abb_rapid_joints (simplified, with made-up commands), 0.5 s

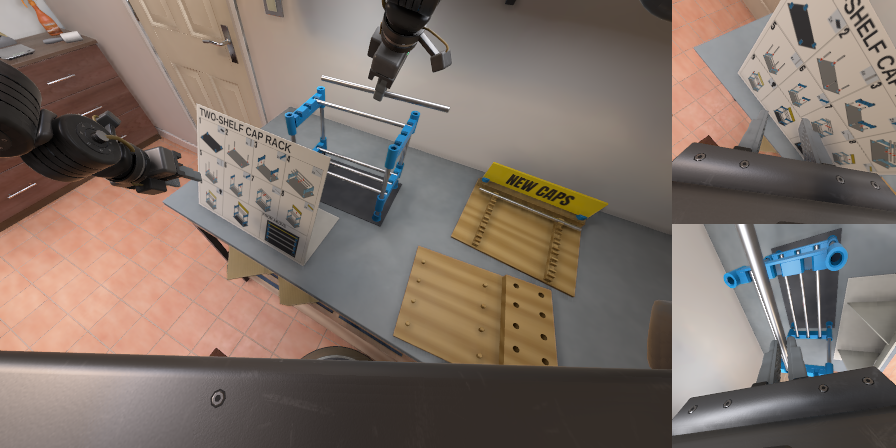R joints 125 9 -110 77 -69 15 95, 675 -85 365, 41 8 -91, -84 43 -34, 10. L joints 120 64 -111 135 -69 -18 -9, 514 356 244, 57 -6 -82, 17 -97 19, 44. Torso joints 727. Base. Head 1 54. Camera 140 1 614, 57 1 -82, 2 -100 0
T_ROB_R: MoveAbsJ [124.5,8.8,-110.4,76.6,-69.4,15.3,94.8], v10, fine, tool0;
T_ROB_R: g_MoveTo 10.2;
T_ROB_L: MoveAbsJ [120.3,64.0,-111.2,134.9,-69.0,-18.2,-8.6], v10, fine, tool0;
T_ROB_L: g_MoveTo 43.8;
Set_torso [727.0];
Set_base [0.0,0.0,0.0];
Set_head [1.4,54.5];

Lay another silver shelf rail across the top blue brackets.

T_ROB_R: MoveAbsJ [116.0,-0.9,-114.0,60.7,-65.0,14.7,89.8], v200, fine, tool0;
T_ROB_R: g_MoveTo 0.4;
